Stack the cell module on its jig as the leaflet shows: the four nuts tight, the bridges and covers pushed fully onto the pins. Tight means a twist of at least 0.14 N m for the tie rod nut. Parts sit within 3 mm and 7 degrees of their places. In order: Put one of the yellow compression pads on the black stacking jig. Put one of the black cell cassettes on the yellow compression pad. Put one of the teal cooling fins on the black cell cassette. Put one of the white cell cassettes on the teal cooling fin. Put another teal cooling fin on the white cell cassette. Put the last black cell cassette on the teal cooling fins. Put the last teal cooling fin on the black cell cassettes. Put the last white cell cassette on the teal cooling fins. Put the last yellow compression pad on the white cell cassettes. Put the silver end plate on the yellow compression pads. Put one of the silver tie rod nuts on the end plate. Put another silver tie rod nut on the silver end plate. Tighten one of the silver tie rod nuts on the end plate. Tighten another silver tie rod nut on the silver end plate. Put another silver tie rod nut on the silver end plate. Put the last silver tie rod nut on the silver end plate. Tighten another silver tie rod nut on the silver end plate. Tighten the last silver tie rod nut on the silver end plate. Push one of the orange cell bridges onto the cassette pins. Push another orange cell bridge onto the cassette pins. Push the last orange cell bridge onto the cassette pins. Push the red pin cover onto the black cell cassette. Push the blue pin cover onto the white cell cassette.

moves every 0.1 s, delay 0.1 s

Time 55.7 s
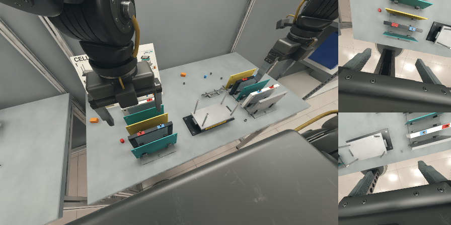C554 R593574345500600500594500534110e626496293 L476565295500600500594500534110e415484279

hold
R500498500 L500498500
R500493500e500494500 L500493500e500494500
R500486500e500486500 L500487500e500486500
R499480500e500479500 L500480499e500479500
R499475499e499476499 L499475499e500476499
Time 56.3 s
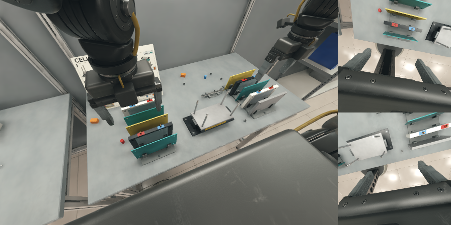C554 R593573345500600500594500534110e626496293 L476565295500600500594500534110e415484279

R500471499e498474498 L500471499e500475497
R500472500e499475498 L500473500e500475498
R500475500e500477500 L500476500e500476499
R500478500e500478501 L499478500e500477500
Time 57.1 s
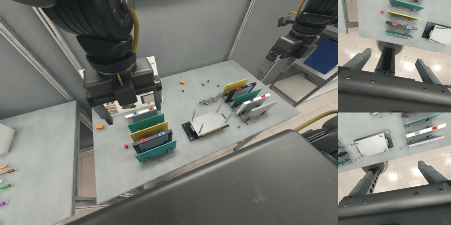C554 R593572345500600500594500534110e625495292 L476564295500600500594500534110e415483278

R500477499e500478500 L500478500e500478500
R500479500e500479500 L500479500e500479501
R500480500e500479501 L500479500e500479501
R500478500e500478500 L500478500e500477500
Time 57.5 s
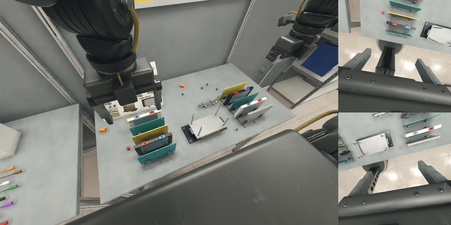C554 R593572345500600500594500534110e625495293 L476564295500600500594500534110e415483279

R499478500e500478500 L500478500e500477500
R499481500e501480501 L499482499e500480502
R500487500e502485502 L499487499e500485504
Le500492503
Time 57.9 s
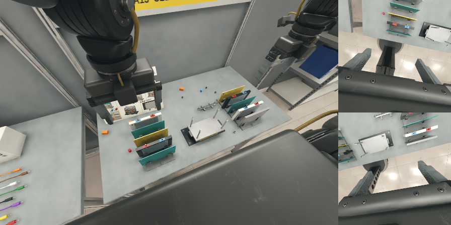C554 R593572345500600500594500534110e625495293 L476564295500600500594500534110e415483279

hold
hold
hold
R499499499
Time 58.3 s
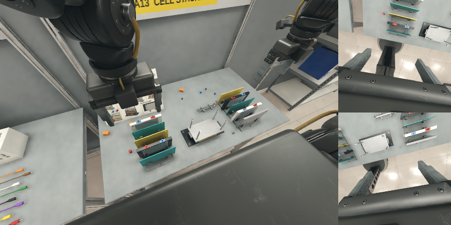C554 R593574345500600500594500534110e626496293 L476566295500600500594500534110e415484279

hold
B500500502
B500500508
B500500516
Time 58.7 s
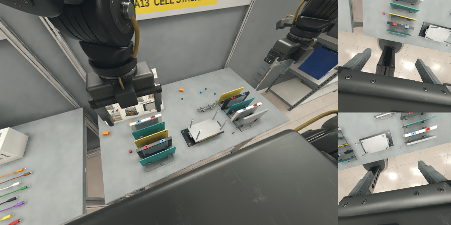C554 R593574345500600500594500534110e626496293 L476566295500600500594500534110e415484280

B500500524
R498499500 B500500531
B500500538
R498499500 B500500546
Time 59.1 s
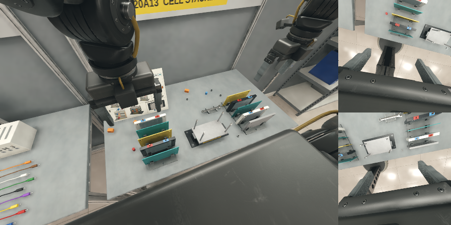C554 R593574345500600500594500534110e625496293 L476566295500600500594500534110e415484279

B500500553
B500500559
B500500565
R498499500 B500500569
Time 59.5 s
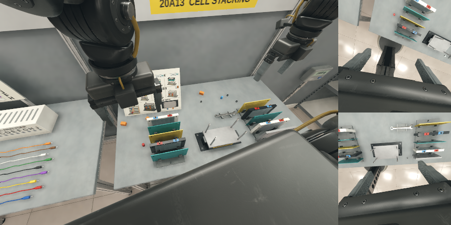C554 R592574345500600500594500534110e625496293 L476566295500600500594500534110e415484279

L498500499 B500500574
B500500578
B500500580
B500500584
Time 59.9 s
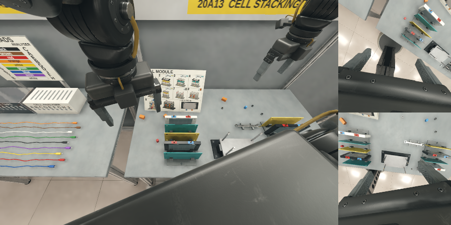C554 R592574345500600500594500534110e625496293 L475566295500600500594500534110e415484279

R499500500 B500500585
B500500587
B500500586
B500500585
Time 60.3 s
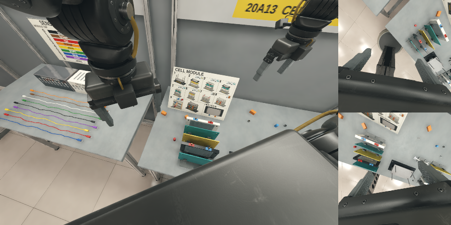C554 R592574345500600500594500534110e625496294 L475566295500600500594500534110e415484279

B500500585
B500500583
B500500580
B500500576
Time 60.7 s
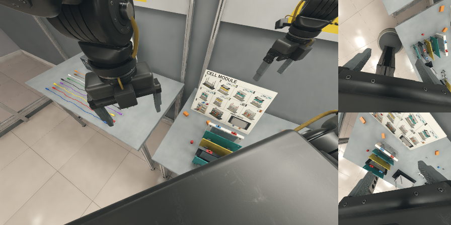C554 R592574345500600500594500534110e625496293 L475566295500600500594500534110e415484279

B500500572
R501499499 B500500568
B500500562
B500500557
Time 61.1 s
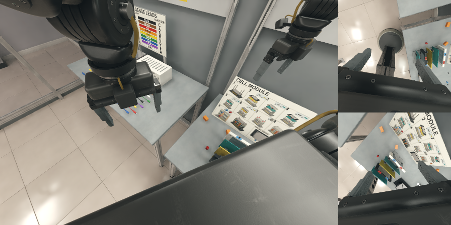C554 R592574345500600500594500534110e625496293 L475566295500600500594500534110e415484279

R501500499 B500500551
L501500500 B500500544
B500500536
B500500529
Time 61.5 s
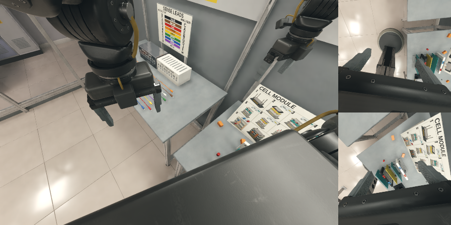C554 R592574345500600500594500534110e626496293 L476566295500600500594500534110e415484279

R501500499 B500500521
B500500513
R502500499 L501499499
B495500501
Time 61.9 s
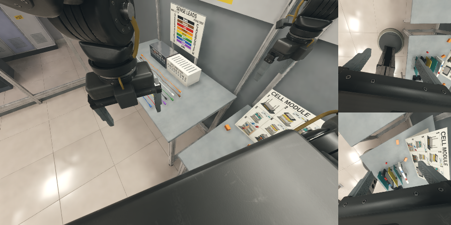C554 R593574345500600500594500534110e626496293 L476566295500600500594500534110e415484279

B486500500
B475500501
B465500501
B456500502
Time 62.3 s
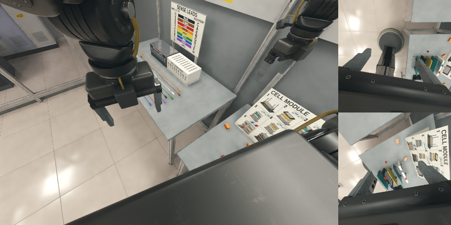C555 R593574345500600500594500534110e626496291 L476566294500600499594500534110e415484277

L501499495 B448500502
B442500503
B435500503
B433500503
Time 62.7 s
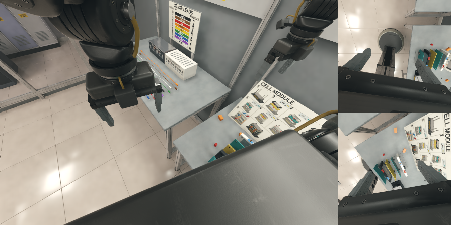C554 R593574345500600500594500534110e626496293 L476566295500600500594500534110e415484279

B430500503
B429500504
B431500504
B432500503
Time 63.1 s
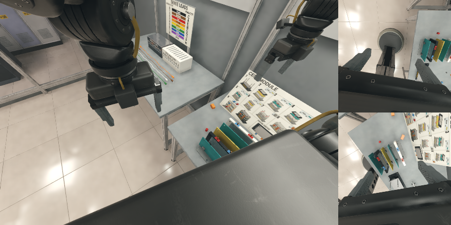C554 R593574345500600500594500534110e626496293 L476566295500600500594500534110e415484280

B438500503
B444500503
B450500503
B459500502
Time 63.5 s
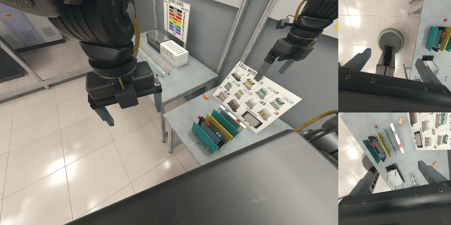C554 R593574345500600500594500534110e626496294 L476565295500600500594500534110e415484280

B467500501
B478500501
B489500500
B497500498
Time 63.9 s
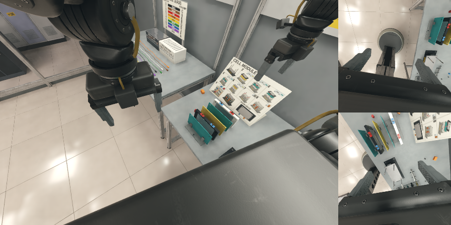C554 R593574345500600501594500534110e625496294 L476565295500600500594500534110e415484281

B500500492
B500500484
B500500475
R503499496 B500500467
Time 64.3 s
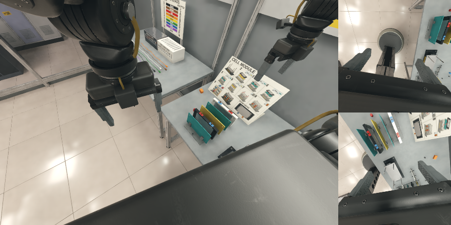C554 R593574345500600500594500534110e626496292 L476566295500600500594500534110e416484278

R503499496 L503499497 B500500460
B500500453
B500500447
R499500501 B500500441
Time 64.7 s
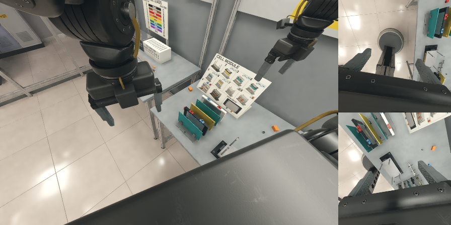C554 R593574345500600500594500534110e626496293 L476566295500600500594500534110e415484280

B500500436
R501500498 B500500431
L502499498 B499500425
B499500422
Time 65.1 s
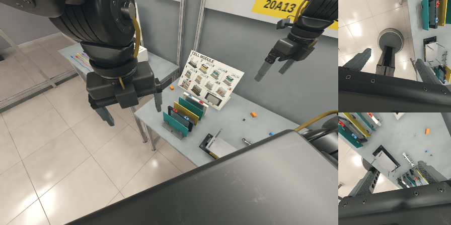C554 R593574345500600500594500534110e626496292 L476566295500600500594500534110e415484279

R501499499 B499500418
B500500417
B500500415
B500500415
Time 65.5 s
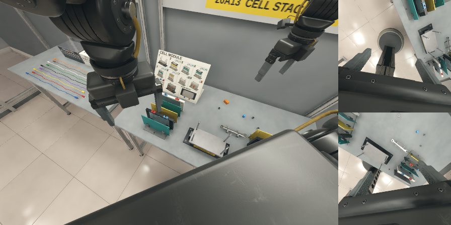C554 R593574345500600500594500534110e626496292 L476566295500600500594500534110e415484279

B499500413
R500500499 B499500414
B499500416
B500500417
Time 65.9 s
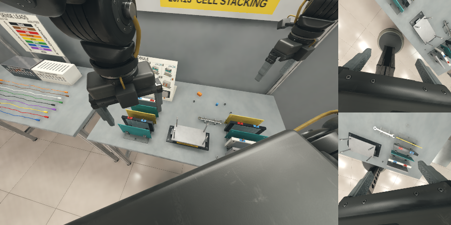C554 R593574345500600500594500534110e626496292 L476566295500600500594500534110e415484279

B500500421
B500500424
B499500428
B499500433
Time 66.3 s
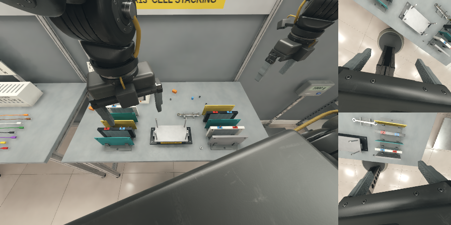C554 R593574345500600500594500534110e626496292 L476566295500600500594500534110e415484279

B500500440
B500500445
B500500452
R497500501 B500500458
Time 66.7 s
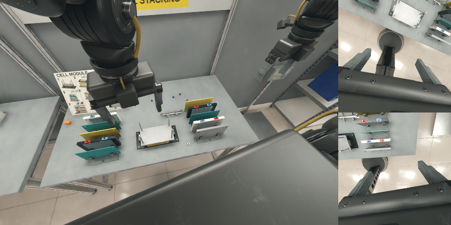C554 R593574345500600500594500534110e626496293 L476565295500600500594500534110e415484280

B500500467
B499500474
R499499500 B500500482
R498499500 L498500499 B500500490
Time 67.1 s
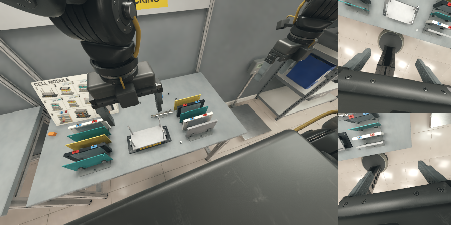C554 R593574345500600500594500534110e626496293 L476566295500600500594500534110e415484279

hold
hold
L499500500
hold
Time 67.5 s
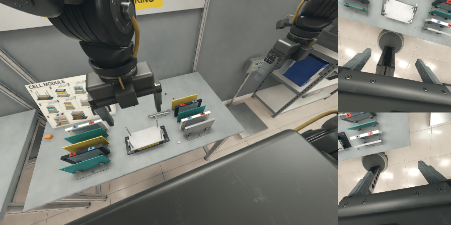C554 R593574345500600500594500534110e626496293 L476566295500600500594500534110e415484279

hold
hold
hold
hold
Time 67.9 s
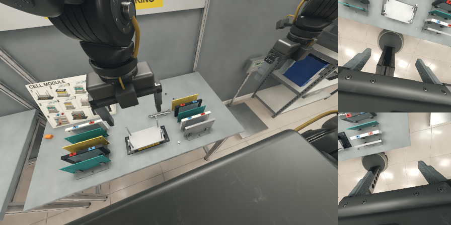C554 R593574345500600500594500534110e626496293 L476566295500600500594500534110e415484280

hold
hold
R501501500500500501500
R504503500500500503500
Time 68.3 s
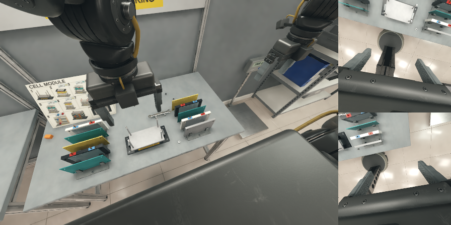C554 R593574345500600500594500534110e626496293 L476566295500600500594500534110e415484279

R506507501500501505500
R508510502500501507500e513515494
R510514502500501509500e516519493
R510518503500500511500e519525492
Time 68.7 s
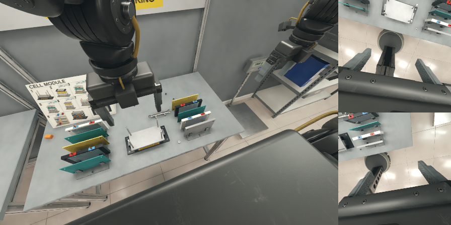C554 R595576345494600500594506533110e629500292 L476566295500600500594500534110e415484279

R509523504500499513500e522533493
R507528505501498514500e522538494
R504533506501498516500
R500539508501497517500
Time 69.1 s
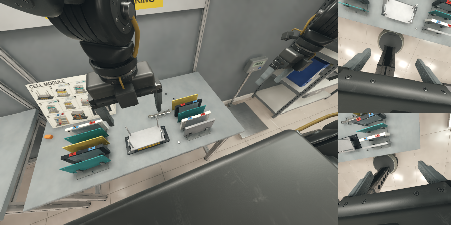C554 R598585347477597500591522535110e637512289 L476566295500600500594500534110e415484280

R493544510501494518500e515554505
R485547512502492518500e510558511
R475548515503491518500e503560517
R465550517504489517500e497558523
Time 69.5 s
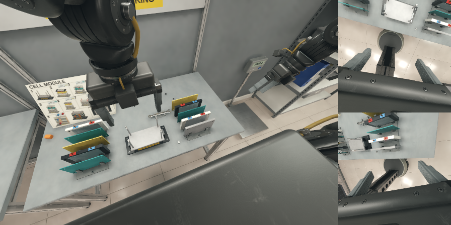C554 R596601351454589499581542541110e643533291 L476566295500600500594500534110e415484280

R457549518505486516500e490555528
R449547519506484514500e483551537
R442543520507482513500e474546540
R437538521508480510500e466538545
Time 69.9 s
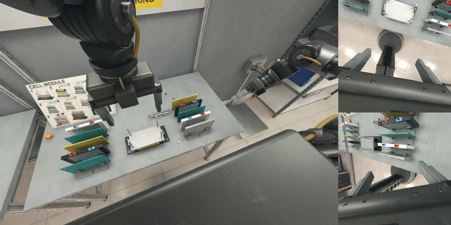C554 R581621358436576494561555557110e640555301 L476566295500600500594500534110e415484280

R435533519509479508500e462527546
R436526519511478505500e458517546
R438521519513477503500e454508546
R442515520514477501500e450501546
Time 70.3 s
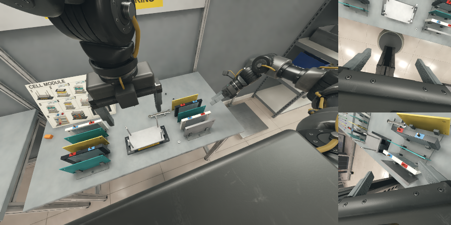C554 R556634366430570483534553578110e626567320 L476565295500600500594500534110e415484279

R447510521515477499500e449493542
R455505522516478497500e451486537
R461500523517479496500e454479532
R468495524516481495500e456475527
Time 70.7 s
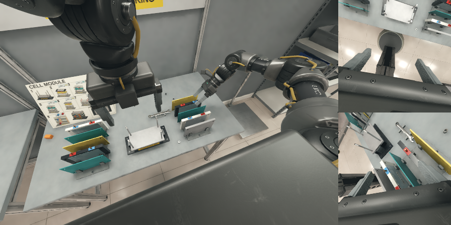C554 R535639374437574476507536593110e606565337 L476566295500600500594500534110e415484279

R475492525516482494500e458474523
R481489525515484493500e461474519
R485488524514486493500e466474514
R489487522513488494500e473476509
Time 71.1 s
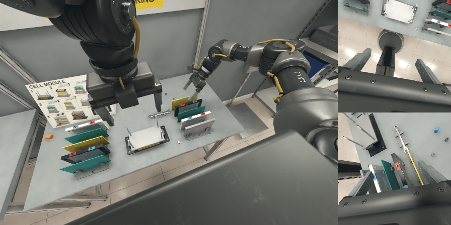C554 R524636385449583478484515597110e589556347 L476566295500600500594500534110e415484280

R492488519511490495500e478481506
R495488516509492496500e483483505
R497492511506495497500
R498495506504497498500
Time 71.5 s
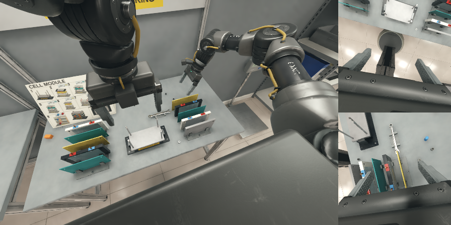C554 R521631392458589485470502595110e580547350 L476566295500600500594500534110e415484279

R499498503
hold
hold
R500500499
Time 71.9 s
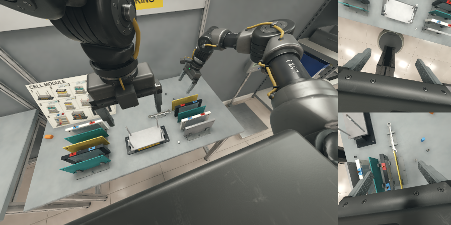C554 R520630394460591487468500595110e578546351 L476566295500600500594500534110e415484280

hold
R500503499500500500460 L497501499500497500500
R500509499500500500460 L492503499500492501500
R502519500500500499460 L483506499500483502500
R504530501500499499460 L473510499500472503500
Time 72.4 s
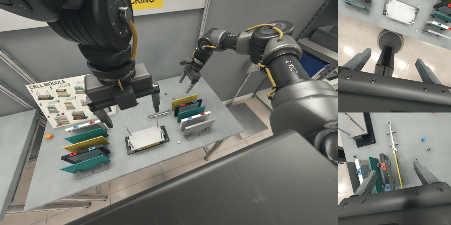C554 R520633394460591487468500595083e578547351 L474567295499600500591501541110e414484280

R508537502500499499460 L465513498501463504500e480499490
R512538504500500500464 L460514497501458505500e479498488
R513530505 L459514496501457505500e477502491
R512521503 L459515495500456505500e473509496
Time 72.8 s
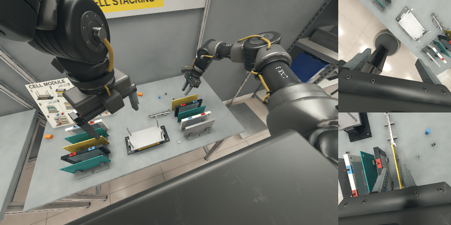C554 R524646395461591486467500594026e576554351 L461571294494600499560504580110e408484277

R507512502 L459515496500456505500e473510496
R503505501 L459515497501456505500e477503490
L460515497501456505500e478501489
L462515496500456504500e477506491
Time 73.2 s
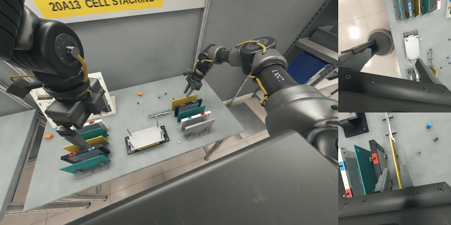C554 R527650396460591486467500594025e575558351 L444577293490599495504506600110e397488275

L466515496498456504500e475513496
L471516499497456503500e476517499
L476517501496456502500e477520501
L479517502496456501500e476521500
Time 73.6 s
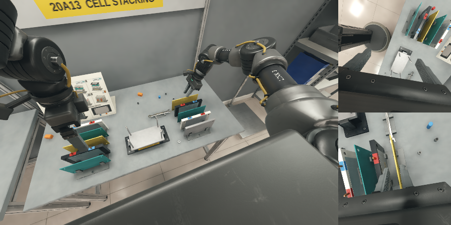C554 R527650396460591486467500594025e575558351 L431584292491599485446507584110e388492273

L480517502495456501500e475523498
L480517502495456501500e474524496
L481517502495456501500e473524493
L482517502496457501500e472523490
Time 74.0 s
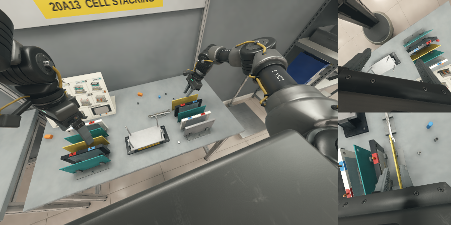C554 R527650396460591486467500595025e575558351 L424590293502597476408511538110e378501273

L482518503496457501500e472524488
L483518504496456500500e473525486
L487517507496456499500
L491518509497456498500
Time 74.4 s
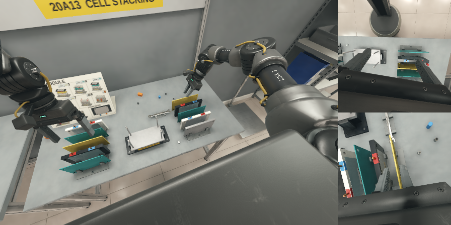C554 R527650396460591486467500595025e575558351 L417598295516596475403511479110e367510268

L495519511498456497500
L498519512499456496500
L500518513500456495500
L500519514500456495500
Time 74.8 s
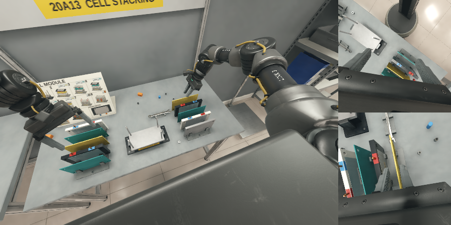C554 R527650396460591486467500595025e575558351 L415605299532594487433513427110e357522262

L499519514500456495500
L498519514500456495500
L497518514500457495500
L497518514500459496500
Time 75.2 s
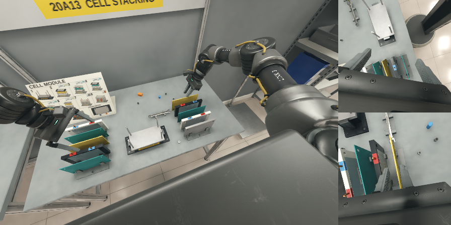C554 R527650396460591486467500594025e575558351 L415613305540591509487515402110e349534254

R500500500 L498515512500465496500
L499510508500475497500e498508496
L499505504500486498500
L499502502500494500500
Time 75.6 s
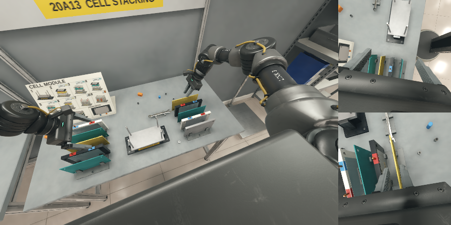C554 R527650396460591486467500595025e575558351 L414618309537590525529514405110e346540250

L499501500500498500500
L500500500
hold
hold
R500504500
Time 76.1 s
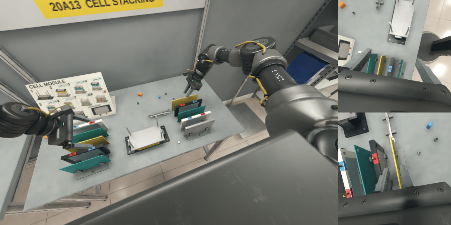C554 R527650396460591486467500594025e575558351 L414618309536590526532514406110e346540250

R500508500
R499516500
R499521501500500500488
R499523501
